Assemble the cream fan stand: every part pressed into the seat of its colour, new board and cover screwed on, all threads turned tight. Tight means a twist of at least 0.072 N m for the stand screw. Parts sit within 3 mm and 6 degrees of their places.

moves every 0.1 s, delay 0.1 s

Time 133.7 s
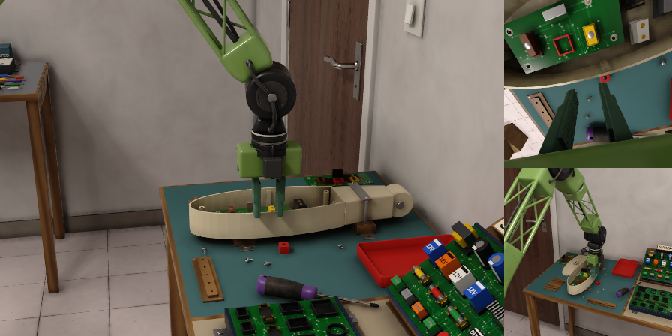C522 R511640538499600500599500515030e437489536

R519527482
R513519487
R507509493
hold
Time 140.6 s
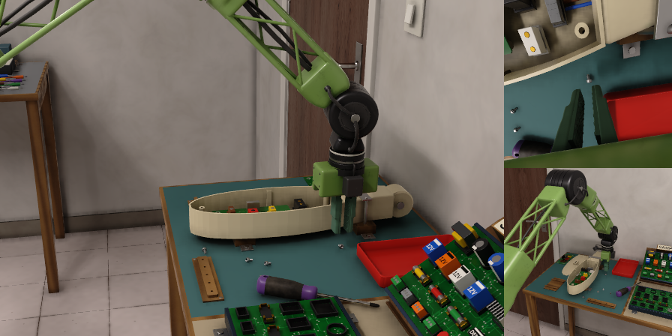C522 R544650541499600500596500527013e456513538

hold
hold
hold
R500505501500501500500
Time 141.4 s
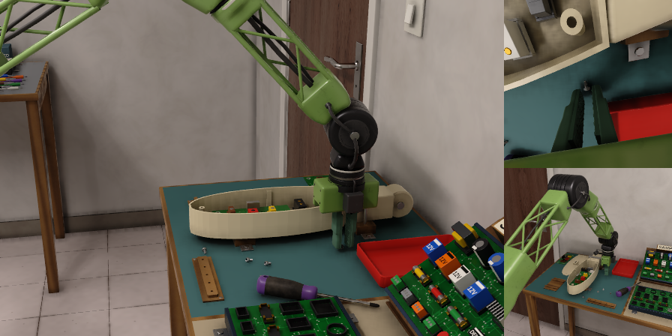C522 R544655541500600500597500526013e458515538

hold
hold
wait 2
R499499500
R496490501500499500500
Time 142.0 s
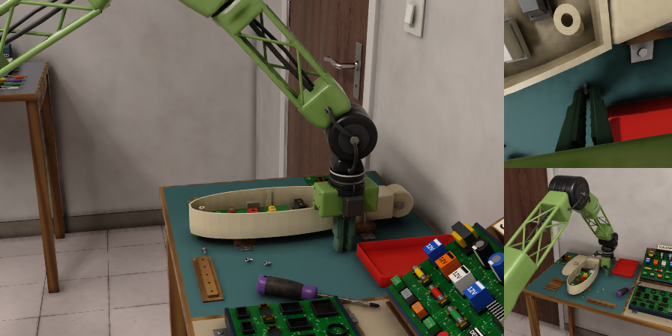C522 R544657541500600501597500525008e458516538

R491478503
R481467506500498500500
R474462507500497500500
R475465507500497500500
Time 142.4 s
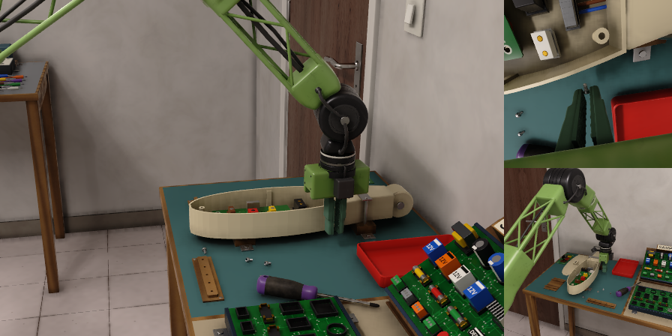C522 R538646543500600501596500527008e453509539

R480475506
R488493504500498501500
R494507502
R498520501
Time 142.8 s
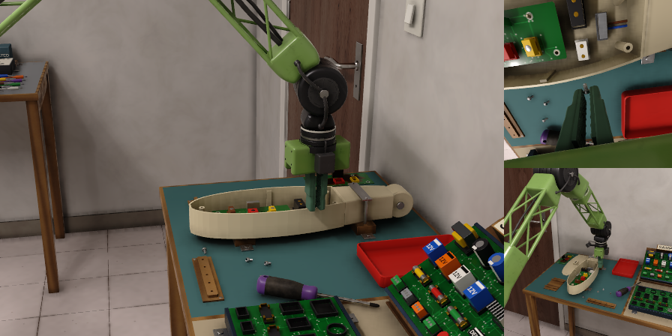C522 R531638545500600501595500531008e444498540

R499522500
R500514500
hold
hold
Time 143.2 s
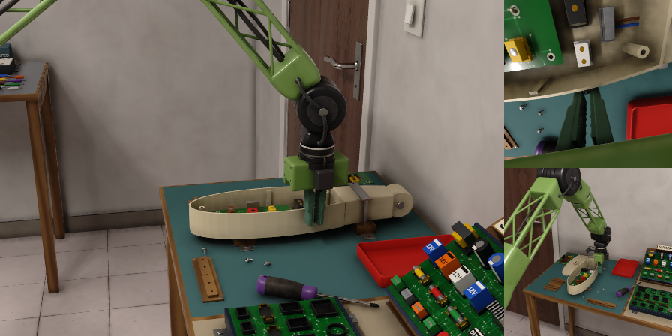C522 R530646545500600501595500531008e448502541

hold
R500497501
R499494502
R499493502
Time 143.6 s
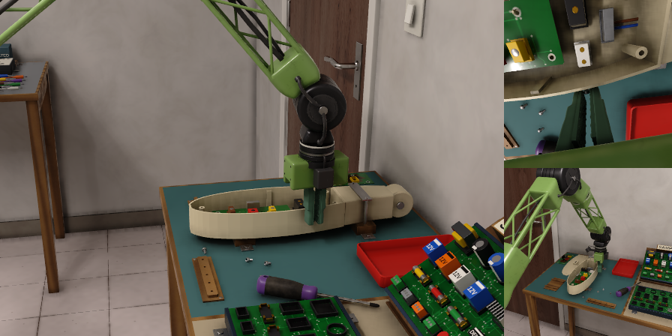C522 R530644546500600501595500531008e447501541

R499493502
R499492502
R499492503
R500493502
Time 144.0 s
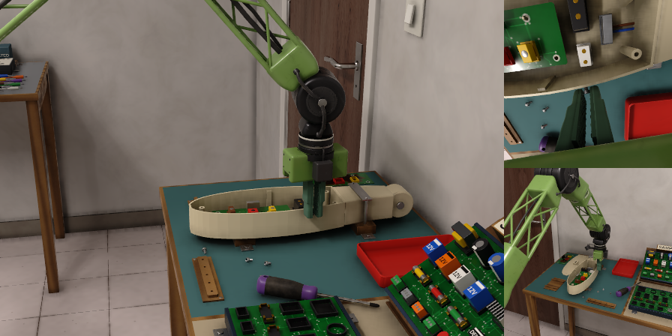C522 R530641546500600500595500531008e446499541

R500495502
R499497502
R499498503
R499498503
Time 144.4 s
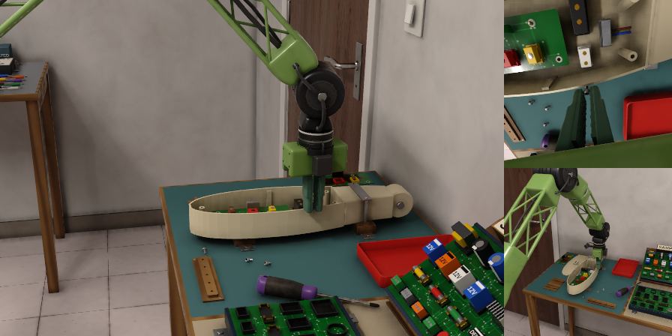C522 R530639547500600500595500531008e444498542

R499499503
R499499502
R499499501
R500494500
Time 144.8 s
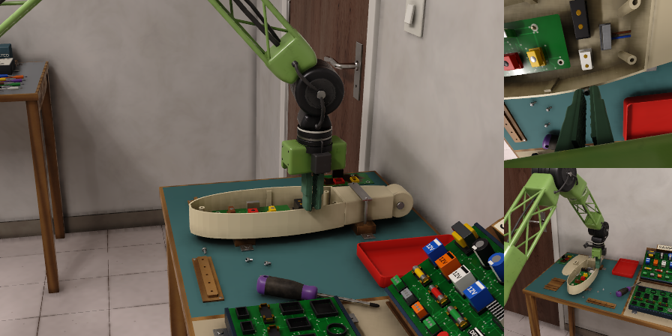C522 R529639548500600500595500531008e444498542

R499490501500501500500
R493492504500502500500
R486499509500504500497
R481509513500507500500
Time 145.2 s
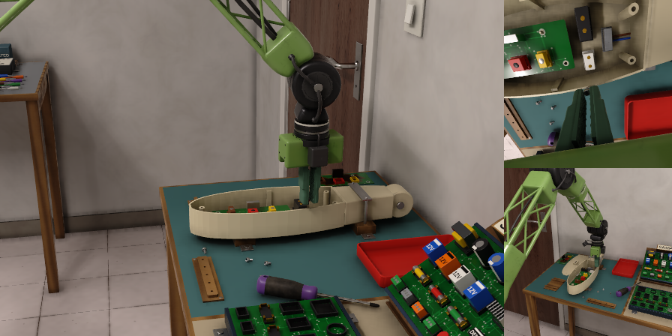C522 R527636550500600500596500529008e442495543

R479517515500507500500
R484520511500505500500
R491518506500503500500
R496511502
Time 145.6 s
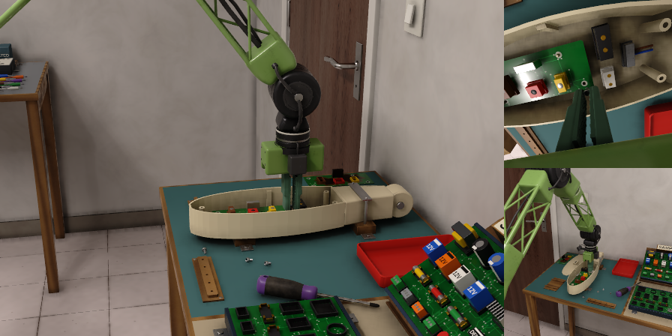C522 R519644555500600500598500520007e442495547

hold
hold
hold
R500502500
